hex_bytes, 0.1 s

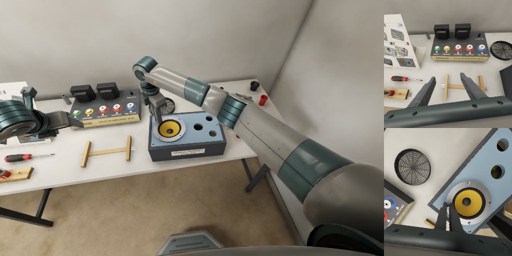R -155 589 514, 1 100 0, 63 -1 -78, 8. L -479 512 403, -20 82 54, 94 0 35, 78. Base. Camera 723, 0 79 62, 100 0 0

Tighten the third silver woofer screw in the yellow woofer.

8008008007FF801965FF7800800800800800800643800800800
